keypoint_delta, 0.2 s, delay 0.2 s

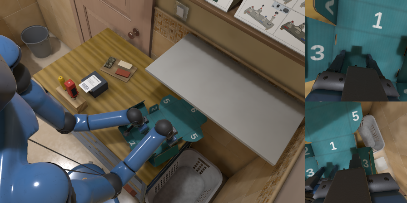R 166 1122 469, 26 95 16, 53 0 -85, 0. L 31 1223 572, 24 96 15, 53 0 -85, 66. Base. Camera 1241, 6 85 53, 100 -7 0

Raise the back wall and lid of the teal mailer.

R565525536518492516522492508 L499512501502500495497500503 B500500500
